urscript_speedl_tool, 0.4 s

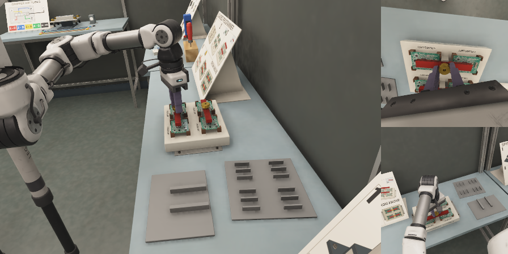R -74 386 769, 0 100 0, -39 0 92, 26. Base. Camera 474, -4 52 86, 100 8 0

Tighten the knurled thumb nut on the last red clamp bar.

speedl(in_tool([0.000, 0.000, 0.000, -0.01, -0.01, 0.83]), a=5)
rq_move(160)
set_base([0.000, 0.000, 0.000])
